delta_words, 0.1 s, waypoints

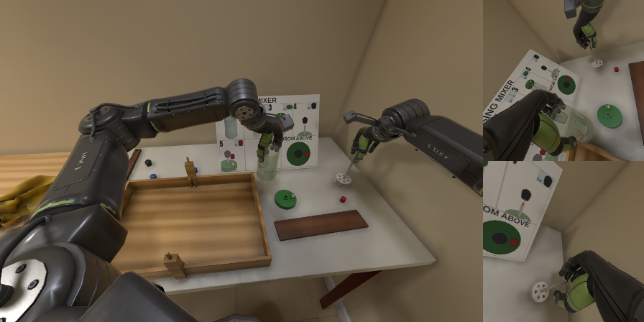R 396 383 471, 1 100 0, 36 0 93, 30, tips 15 24 124, 21 69 125, 4 70 125, -12 70 122, -28 72 109. L 84 342 430, 0 100 -1, -68 0 -74, 58, tips 15 -12 124, 21 -85 125, 4 -85 125, -12 -78 122, -28 -80 109. Base. Head 28 41. Camera 525, 0 66 75, 100 0 0

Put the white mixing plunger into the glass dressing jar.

R right 0 tipaway 0 close 1i500500500m500500500r500500500l500500500 L right 92 down 7 near 31 cw 14 close 15t502468493i499521497m500513498r500500500l500500500 B499500500 E499500
